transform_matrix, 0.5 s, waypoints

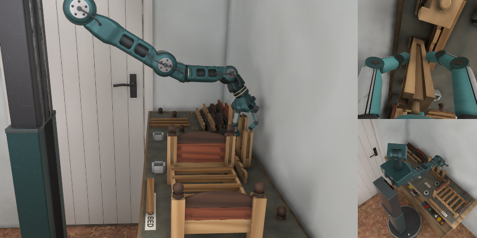R 690 42 127, 0 0 -100, -96 29 0, 33, tips 0 -24 152, 23 13 152, -22 12 152. Base. Camera 298 -1215 580, 10 95 -30, 100 -10 2
matrix: -0.292 -0.957 -0.001 0.690 -0.957 0.292 0.000 0.042 0.000 0.001 -1.000 0.127; gripper: 0.033; thumb: 0.000 -0.024 0.152; index: 0.023 0.013 0.152; middle: -0.022 0.012 0.152
base: 0.000 0.000 0.000

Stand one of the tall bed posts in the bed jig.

matrix: -0.291 -0.957 -0.001 0.688 -0.957 0.291 0.000 0.043 0.000 0.000 -1.000 0.175; gripper: 0.018; thumb: 0.000 -0.015 0.148; index: 0.010 0.006 0.147; middle: -0.010 0.006 0.147
